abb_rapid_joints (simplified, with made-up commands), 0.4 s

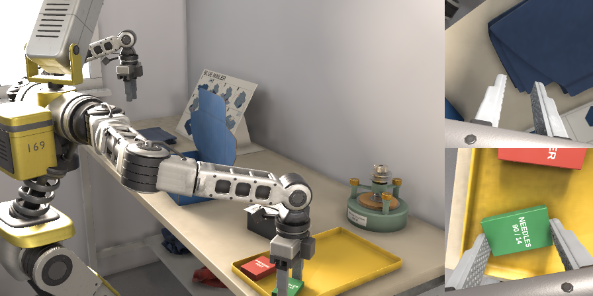R joints 91 112 -103 74 -87 79 -144, 169 -696 21, 0 0 -100, 96 28 0, 67. L joints 103 52 -81 91 99 -109 -18, 461 281 226, 1 -1 -100, 86 52 0, 30. Torso joints 337. Base. Camera -563 -1255 612, 66 68 -31, 72 -70 0
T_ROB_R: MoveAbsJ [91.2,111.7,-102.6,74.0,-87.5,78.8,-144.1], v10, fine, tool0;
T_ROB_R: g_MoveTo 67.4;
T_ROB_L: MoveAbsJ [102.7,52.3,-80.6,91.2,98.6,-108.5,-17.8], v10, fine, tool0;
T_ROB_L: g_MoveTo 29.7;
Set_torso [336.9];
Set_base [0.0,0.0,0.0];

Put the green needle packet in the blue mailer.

T_ROB_R: MoveAbsJ [93.2,114.6,-87.4,82.9,-92.3,95.0,-136.7], v300, fine, tool0;
T_ROB_R: g_MoveTo 57.4;
T_ROB_L: MoveAbsJ [102.5,52.4,-80.7,91.4,98.5,-108.3,-17.8], v10, fine, tool0;
Set_torso [338.7];
